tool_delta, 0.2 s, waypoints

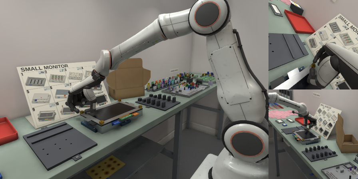R -255 299 713, -4 100 2, -98 -4 18, 12, tips 24 43 155, 25 90 157, 9 62 105, -14 57 94, -30 55 85. Base. Camera 339, 0 25 97, 100 2 0

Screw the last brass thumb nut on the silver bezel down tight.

R500501499499502474501t500500500i499500500m500500500r500500500l500500500 B500500500
